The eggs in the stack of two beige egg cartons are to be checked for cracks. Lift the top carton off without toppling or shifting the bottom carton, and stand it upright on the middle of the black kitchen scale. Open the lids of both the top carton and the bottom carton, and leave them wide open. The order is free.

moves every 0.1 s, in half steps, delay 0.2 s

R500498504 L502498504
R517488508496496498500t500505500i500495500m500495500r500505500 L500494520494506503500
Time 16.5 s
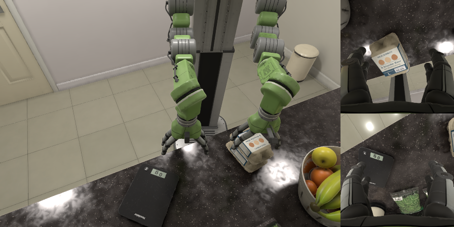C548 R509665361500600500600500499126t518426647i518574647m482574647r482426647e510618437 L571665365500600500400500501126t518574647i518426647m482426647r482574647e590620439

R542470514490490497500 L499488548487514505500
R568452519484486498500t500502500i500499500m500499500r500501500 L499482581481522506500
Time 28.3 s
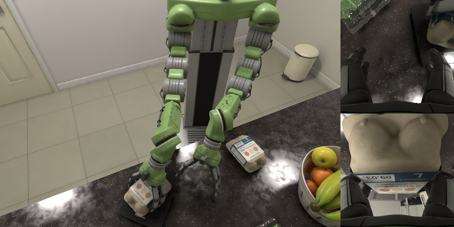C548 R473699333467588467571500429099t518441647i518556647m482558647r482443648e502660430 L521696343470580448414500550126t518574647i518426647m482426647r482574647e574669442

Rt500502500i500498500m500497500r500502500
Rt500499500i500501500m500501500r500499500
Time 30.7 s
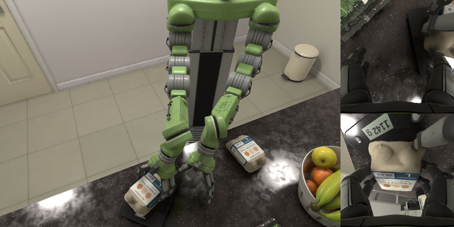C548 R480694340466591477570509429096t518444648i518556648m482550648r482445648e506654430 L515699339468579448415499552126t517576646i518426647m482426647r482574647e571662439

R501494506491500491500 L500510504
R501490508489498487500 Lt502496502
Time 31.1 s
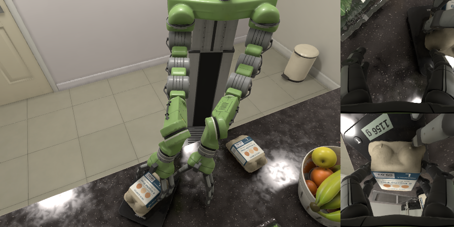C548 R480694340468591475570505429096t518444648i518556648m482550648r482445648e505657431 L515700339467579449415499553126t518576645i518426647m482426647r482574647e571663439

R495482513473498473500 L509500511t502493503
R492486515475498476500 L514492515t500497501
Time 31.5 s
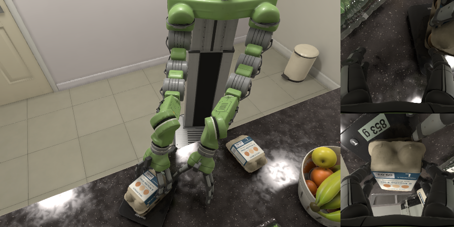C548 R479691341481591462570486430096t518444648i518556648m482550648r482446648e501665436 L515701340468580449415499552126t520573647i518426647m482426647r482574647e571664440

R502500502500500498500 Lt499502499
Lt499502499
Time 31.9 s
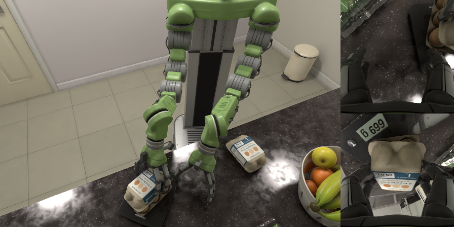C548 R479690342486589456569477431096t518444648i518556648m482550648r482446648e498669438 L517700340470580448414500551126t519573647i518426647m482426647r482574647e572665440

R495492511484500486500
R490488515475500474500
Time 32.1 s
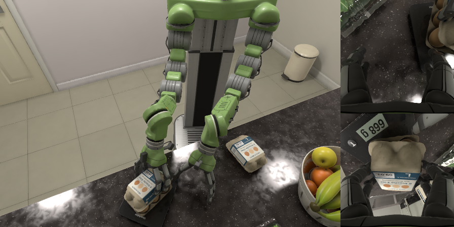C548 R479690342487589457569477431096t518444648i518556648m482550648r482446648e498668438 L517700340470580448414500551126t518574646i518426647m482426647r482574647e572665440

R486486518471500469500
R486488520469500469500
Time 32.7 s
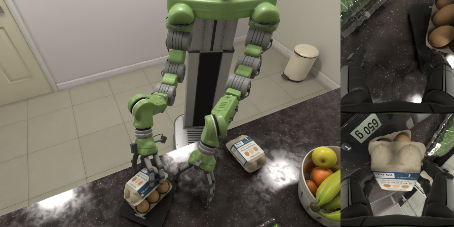C548 R476687345507576436559445441096t518444648i518556648m482550648r482446648e490682446 L517700340470580448414500551126t518574646i518426647m482426647r482574647e572665440

Rt500498500i500501500m500501500r500498500
R502498502t500498500i500501500m500501500r500498500
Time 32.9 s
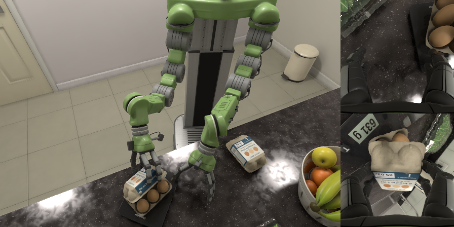C548 R475686346512571431555437445097t518444648i518557648m482551648r482445648e488686449 L516700340470580448414500551126t518574646i518426647m482426647r482574647e572665440

Rt500498500i500502500m500502500r500498500
Rt500492499i500508500m500509500r500492500
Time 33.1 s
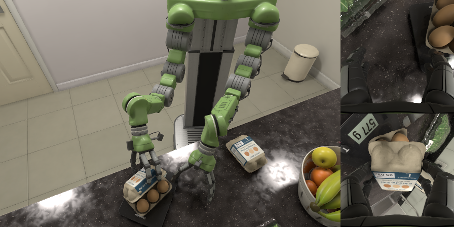C548 R475686346512571431555437445100t518442648i518558647m482553648r482444648e488686449 L517700340470580448414500551126t518574646i518426647m482426647r482574647e572665440

Rt500491499i500512499m500513499r500489499
Ri500508499r500491499
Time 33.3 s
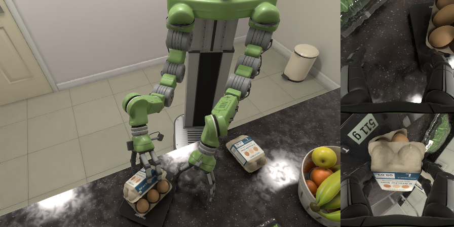C548 R475686346512571431555437445102t518441648i518559647m482553648r482443648e488686449 L517700340470580448414500551126t518574646i518426647m482426647r482574647e572665440

Ri500502500m500507499r500496499
Ri500499500m500503499
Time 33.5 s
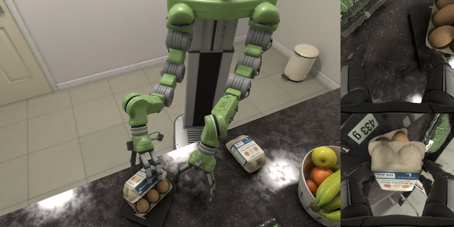C548 R475686346512571431555437445114t518435647i518565647m482560648r482437648e488686449 L516700340470580448414500551126t518574646i518426647m482426647r482574647e572665440

hold
R502498502505500506500t500498500i500502500m500504500r500497500 L507494507
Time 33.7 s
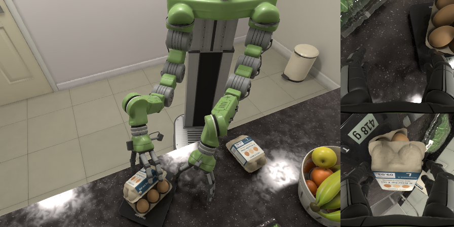C548 R475686346512571431555437445120t518432647i518569647m482565647r482433647e488686449 L516700340470580448414500551126t518574646i518426647m482426647r482574647e572665440

R504500502516500516500t500494500i500506500m500507500r500493500 L517482512
R506498499525500526500m500507500 L528470517
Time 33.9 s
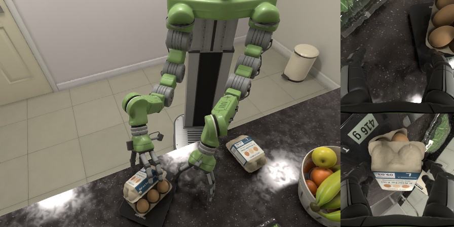C548 R475686346512571431555437445120t518432646i518568647m482566647r482433647e488686449 L517700340470580448414500551126t518574646i518426647m482426647r482574647e572665440

R512496497529500529500 L534458518
R512498495529500529500i500501500 L532452521
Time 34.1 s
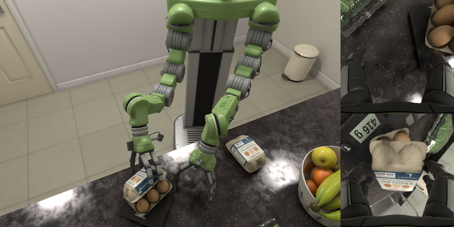C548 R474687346509575434557442442125t518430647i518570647m482570647r482430647e489684448 L517699341470580448414500551126t518574646i518426647m482426647r482574647e572667441

R508504497529500529500 L526448517
R499498506529500529500 L518444514
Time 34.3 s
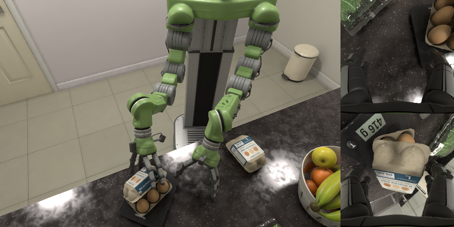C548 R475687345499583444564457436126t518426646i518574647m482574647r482426647e493675443 L522694343469580448414500551126t518574646i518426647m482426647r482574647e575668442

R482468522529500531500 L513442511
R462440540527500529500 L511442509
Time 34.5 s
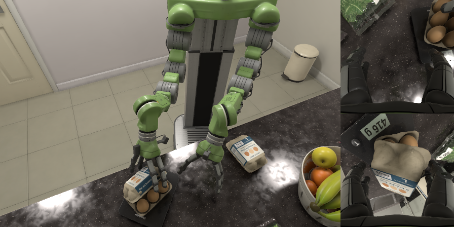C548 R475687345493587451567467433126t518426646i518574647m482574647r482426647e494673441 L524690345469580448414500551126t518574646i518426647m482426647r482574647e575668442

R446430560523500524500 L507450507
R433442571518502518500 L505458506
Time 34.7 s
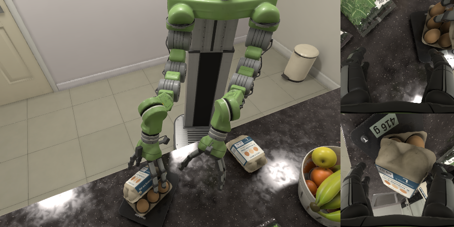C548 R474686347484590460570482431126t518426646i518574647m482574647r482426647e497667439 L525684345469580448414500551126t518574646i518426647m482426647r482574647e575665442

R428466578 L502478504
R429490574
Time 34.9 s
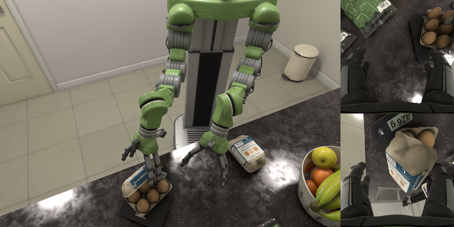C548 R468679352476591467571494430126t518426646i518574647m482574647r482426647e496660439 L525679346469580448414500551126t518574646i518426647m482426647r482574647e575662442

R439508565
R455512549
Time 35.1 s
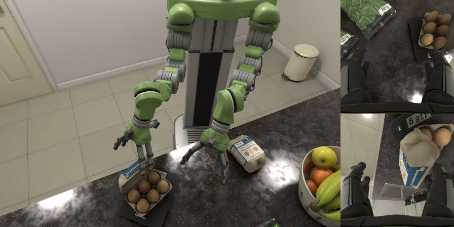C548 R461674360472591471571499429126t518426646i518574647m482574647r482426647e494658442 L525676346470580448414500551126t518574646i518426647m482426647r482574647e575660441

R479508528
R495502511
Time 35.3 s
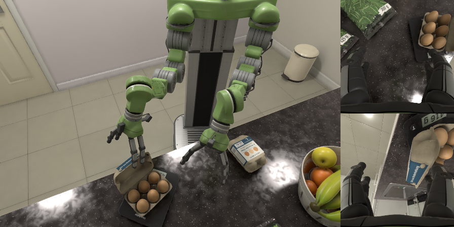C548 R454675367472591471571499429126t518426646i518574647m482574647r482426647e490661446 L525676346470580448414500551126t518574646i518426647m482426647r482574647e575660441

hold
hold
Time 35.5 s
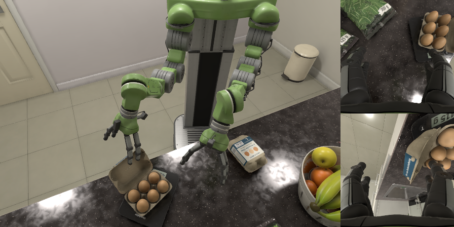C548 R451676370472591471571499429126t518426646i518574647m482574647r482426647e489663448 L525676346470580448414500551126t518574646i518426647m482426647r482574647e575660441

L502498504
hold
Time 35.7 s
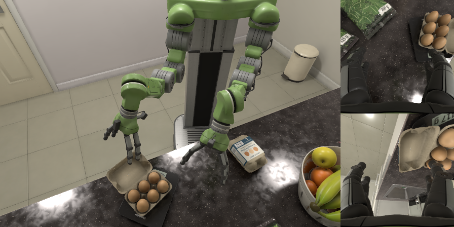C548 R451676370472592471571500429126t518426646i518574647m482574647r482426647e489663448 L525676346470580448414500551126t518574646i518426647m482426647r482574647e575660441

R504498504
hold
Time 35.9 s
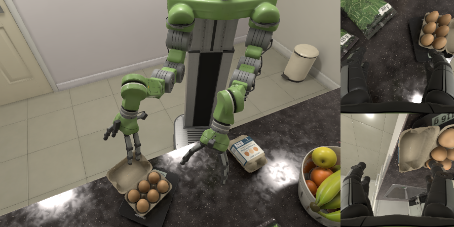C548 R451677370472592471570500429126t518426646i518574647m482574647r482426647e489663448 L525676346470580448414500551126t518574646i518426647m482426647r482574647e575660441

hold
hold
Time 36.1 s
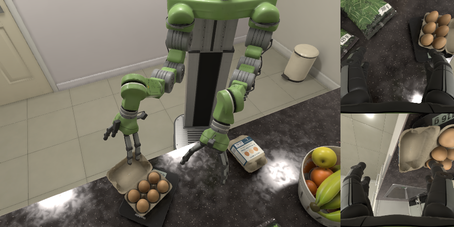C548 R451677370472592472570500429126t518426646i518574647m482574647r482426647e489663448 L525676346470580448414500551126t518574646i518426647m482426647r482574647e575660441

R516492502504488500500t500505500i500495500m500495500r500505500 L512490523
R534488502508478499500t500506500 L523484546500502500500
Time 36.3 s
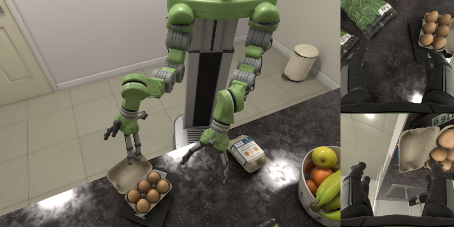C548 R451677370472592471570500429126t518426646i518574647m482574647r482426647e489663448 L525676346470580448414500551126t518574646i518426647m482426647r482574647e575660441

R557482504508474499500 L535480569500504500500
R575478506508474499500t500504500i500496499m500496499r500503499 L541484578500506500500
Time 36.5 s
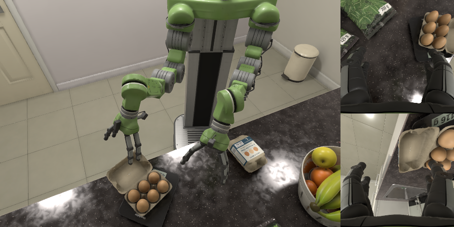C548 R452676370473592472572500431126t518427647i518573647m482573647r482427647e489662448 L526676347470580448414500551126t518574646i518426647m482426647r482574647e576661442

R593476506510474499500t500503500m500496499r500503499 L545488584
R605476505510474497500t500502501i500495501m500496501r500504501 L545492586502504500500
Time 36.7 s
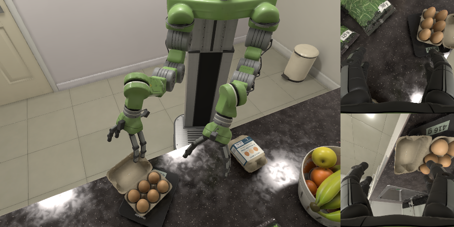C548 R457675370476593472578502438122t518431647i518569647m482569647r482431647e491660449 L529674353469580448415500552126t518574646i518426647m482426647r482574647e577665445

R611480504510474497500t500511502i500483503m500483503r500517503e547466505 L544496588502504500500e514520523
R613486504510474497500t500500501i500497501m500497501r500502501e547468505 L544498588502504500500
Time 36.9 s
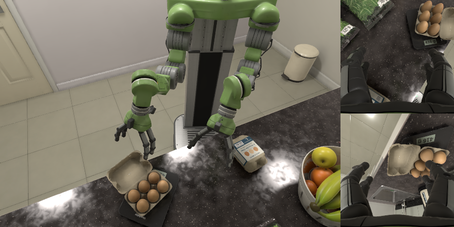C548 R466673370478594473584504446117t518434647i518566647m482566647r482433647e495657449 L533673362468579448416501554126t518574646i518426647m482426647r482574647e580670450

R615490504510474499500t500507502i500487502m500487502r500513502e549472503 L544500590500504500500e517522524
R615494504510474499500t500495498i500509498m500508498r500492498 L544500590500504498500
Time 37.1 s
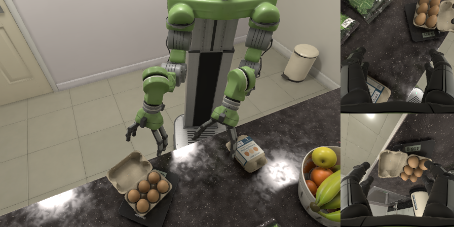C548 R477671370482595474589505454111t518436648i518563648m482563648r482437648e500654450 L538672370467580449416500555126t518574646i518426647m482426647r482574647e583674454

R615496506510474497500 L544500588502504500500
R613496504510474497500 L544500588502506500500
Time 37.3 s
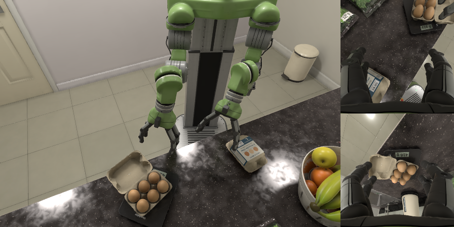C548 R489670371484596476592506462104t518438648i518558648m482558649r482441649e505651451 L542672379466579449417500556126t518574646i518426647m482426647r482574647e585679459

R613498506510474497500 L544500588
R613500504508474497500 L544500588502504498500
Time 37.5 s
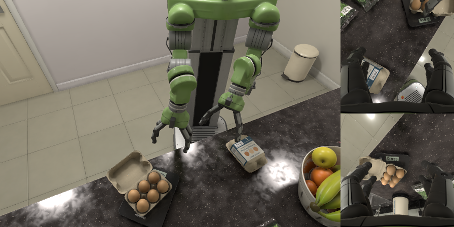C548 R501670371487597478596507471108t518437647i518561648m482561648r482439648e510649451 L546673388466579449418500557126t518574646i518426647m482426647r482574647e588682464

R615500504508474497500e548496483 L544502588502504498500
R613502504510474497500m500501500 L543506586502504498500
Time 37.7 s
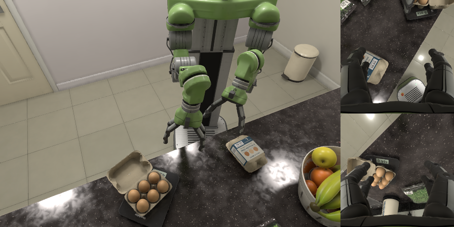C548 R512670371489598481598507480114t518435646i518565647m482564647r482435647e515647450 L550673397464579450419500558126t518574646i518426647m482426647r482574647e591685470

R613504504510474497500 L539522580502504500500
R613508504508474497500 L536542575502504500500
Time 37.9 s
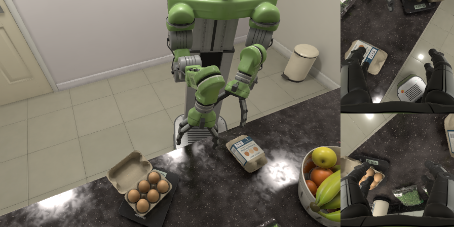C548 R524670371492598483599506490114t518435646i518565647m482565647r482435647e520646449 L555673405464579451419501559126t518574646i518426647m482426647r482574647e595686477

R611516504508474497500 L528564557502506500500
R609522504508474497500 L518580538
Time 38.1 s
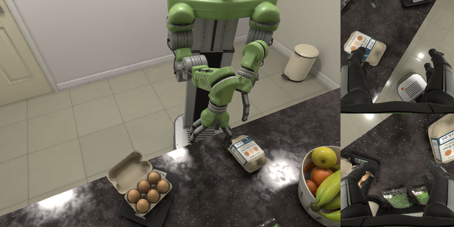C548 R536670372494599486600506499115t518435646i518565647m482565647r482435647e525644447 L559674414463579451420501560126t518574646i518426647m482426647r482574647e598689484

R607532505508474497500 L508586519502504498500e519556542
R603538503508474497500 L503582508502504498500
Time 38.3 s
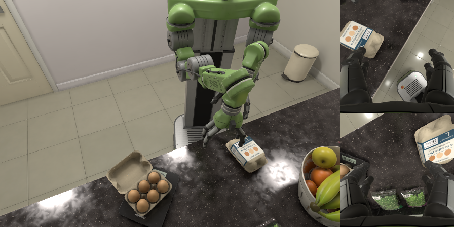C548 R547672372496599488599505508115t518435646i518565647m482566647r482435647e530643446 L562680420462579452421500562126t518574646i518426647m482426647r482574647e601694491

R593542502510474497500 L500568504502506500500e516530535
R583542503508474497500 L500550502
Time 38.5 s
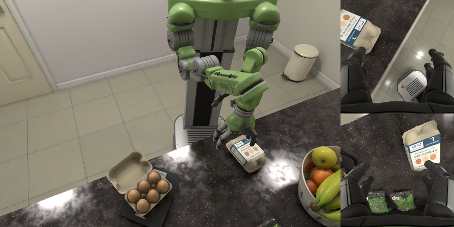C548 R559675372497600491598504518115t518435646i518565647m482566647r482435647e536644444 L563689422462579452422500563126t518574646i518426647m482426647r482574647e603701495

R567538503508474497500 L498528502
R551530503508476495500e525498487
